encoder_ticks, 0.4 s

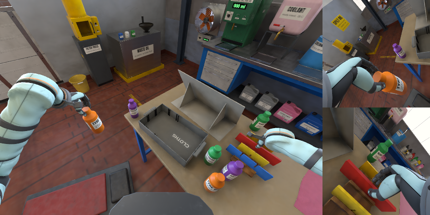R joints 2 74 -25 109 50 -82 113, 375 -491 927, 0 0 -100, 65 -76 0, 19, tips 13 25 103, 18 56 105, 3 57 105. L joints 25 51 -1 129 91 -130 87, 420 308 1133, 0 0 -100, -100 -9 0, 22, tips 13 -22 104, 18 -58 105, 4 -56 104. Torso joints 371. Base. Head 0 45. Camera 85 0 1503, 69 0 -72, 0 -100 0
2075,2886,1760,3291,2620,1112,3336,19,13,25,103,18,56,105,3,57,105,2328,2632,2033,3516,3087,565,3043,22,13,-22,104,18,-58,105,4,-56,104,371,0,0,2048,2049,2560

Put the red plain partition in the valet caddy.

2075,2865,1748,3269,2592,1129,3329,24,13,21,105,18,57,105,3,58,105,2329,2634,2033,3517,3089,564,3045,8,15,-40,98,17,-45,101,4,-53,104,371,0,0,2048,2049,2560
